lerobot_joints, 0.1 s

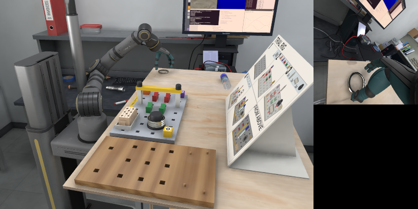R joints 70 -79 49 101 92 96 -34, 317 344 32, 1 1 -100, 77 64 1, 68, tips 12 -1 105, 18 79 105, 4 80 106. Torso joints 510. Base. Camera 578 -894 438, -21 87 -44, 97 23 -1
{"j1.pos": 70.2, "j2.pos": -78.7, "j3.pos": 49.2, "j4.pos": 101.3, "j5.pos": 92.0, "j6.pos": 96.3, "j7.pos": -33.6, "grip.pos": 84, "thumb_x.pos": 12.3, "thumb_y.pos": -1.1, "thumb_z.pos": 104.5, "index_x.pos": 17.7, "index_y.pos": 79.4, "index_z.pos": 105.4, "middle_x.pos": 3.6, "middle_y.pos": 79.6, "middle_z.pos": 105.6, "t1.pos": 510.2, "forward.pos": 0.0, "left.pos": 0.0, "turn_left.pos": 0.0}

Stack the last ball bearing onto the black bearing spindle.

{"j1.pos": 70.2, "j2.pos": -79.7, "j3.pos": 49.3, "j4.pos": 102.2, "j5.pos": 92.9, "j6.pos": 96.4, "j7.pos": -34.0, "grip.pos": 84, "thumb_x.pos": 12.3, "thumb_y.pos": -1.1, "thumb_z.pos": 104.5, "index_x.pos": 17.6, "index_y.pos": 79.3, "index_z.pos": 105.4, "middle_x.pos": 3.7, "middle_y.pos": 79.8, "middle_z.pos": 105.6, "t1.pos": 510.5, "forward.pos": 0.0, "left.pos": 0.1, "turn_left.pos": 0.0}
